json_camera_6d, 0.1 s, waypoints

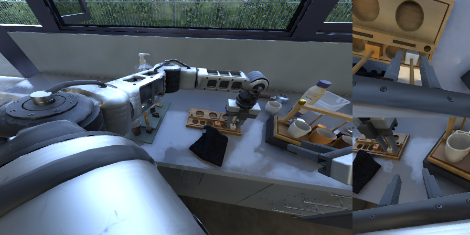R 377 89 359, -19 -16 97, 97 -16 16, 41. L 260 33 536, 1 70 71, 98 15 -15, 34. Base. Head 48 45. Camera 440, 0 -71 -71
{"right": {"position": [0.377, 0.089, 0.359], "rotation": [-0.134, -0.974, -0.183, 0.973, -0.164, 0.162], "gripper": 0.041}, "left": {"position": [0.260, 0.033, 0.536], "rotation": [0.213, -0.695, 0.687, 0.977, 0.147, -0.154], "gripper": 0.034}, "base": [0.000, 0.000, 0.000], "head": [0.831, 0.785]}

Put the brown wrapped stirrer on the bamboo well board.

{"right": {"position": [0.377, 0.088, 0.358], "rotation": [-0.133, -0.974, -0.186, 0.973, -0.164, 0.163], "gripper": 0.041}, "left": {"position": [0.260, -0.012, 0.490], "rotation": [0.210, -0.696, 0.686, 0.978, 0.144, -0.153], "gripper": 0.034}, "base": [0.000, 0.000, 0.000], "head": [0.825, 0.781]}
